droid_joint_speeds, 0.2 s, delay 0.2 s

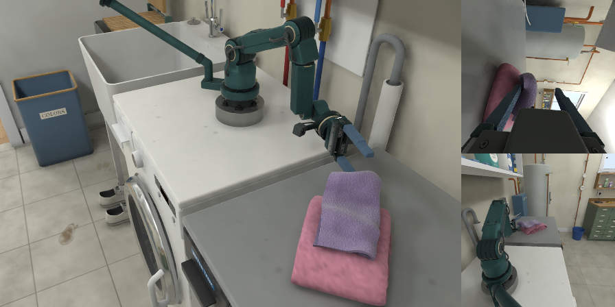R joints -55 57 118 -155 84 89, 319 351 109, 86 50 -4, 4 0 100, 72. Camera 990 275 595, -77 -24 -59, -29 96 0

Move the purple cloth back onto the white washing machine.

[0.12, -0.40, -0.21, 0.16, -1.16, -0.11, 0.11]
